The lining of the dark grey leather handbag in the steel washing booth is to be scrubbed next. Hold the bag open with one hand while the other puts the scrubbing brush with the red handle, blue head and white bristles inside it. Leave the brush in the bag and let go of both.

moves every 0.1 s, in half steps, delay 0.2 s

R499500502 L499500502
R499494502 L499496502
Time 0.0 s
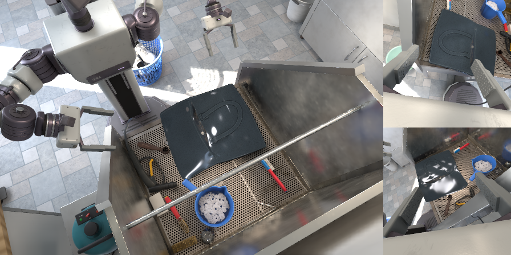C569 R438682317581557512516498401104e329673304 L530721419528567431408498460104e471678518

R500486500e500486500 L500486500e503486499
R502472501e500472500 L502472501e503472499
R500458500e500458500 L502458501e500458500
R499448502e503452499 L499448502e498452499
R498444504e502450501 L497444501e498448499
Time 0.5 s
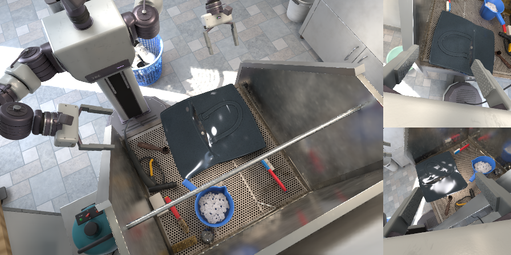C569 R439678317581557512516498401104e329671304 L530717419528567431408498460104e471675518

R498448504e502452501 L497448501e498452499
R497458501e500458500 L499458502e500460500
R497460501e498460499 L498460504e497462501
R499458502e498458499 L499458502e497458501
R498458504e500458500 L499458502e500458500
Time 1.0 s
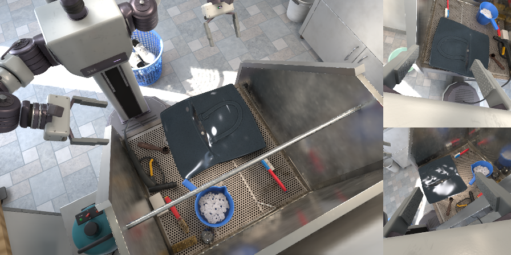C569 R439666317581557512516498401104e329659304 L530705419528567431408498460104e470664518

R499454502e500456500 L499454502e500456500
R499454502e500456500 L499456502e500458500
R499458502e500458500 L499458502e500458500
R499460502e500460500 L499460502e500460500
R499460502e500460500 L499460502e500460500
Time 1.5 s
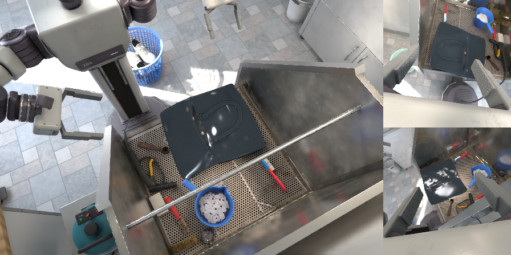C569 R439654317581557512516498401104e329648304 L530694419528567431408498460104e470653518

R499458502e500458500 L499458502e500460500
R499464502e498462499 L499464502e502462501
R499474502e496470498 L499474502e502470501
hold
hold
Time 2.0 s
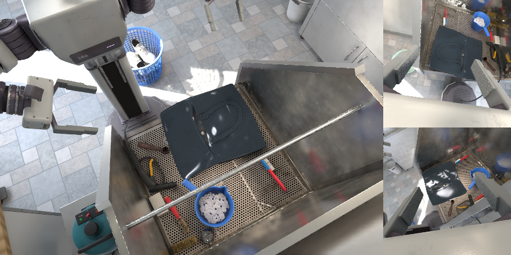C569 R439645317581557512516498401104e329638304 L530685419528567431408498460104e470643518

hold
hold
hold
R503508506497496501495 L506508489500500500496e506460489
R509520509497494501500 L514520475e516414475
R512526511496492500500 L516528468e526382457
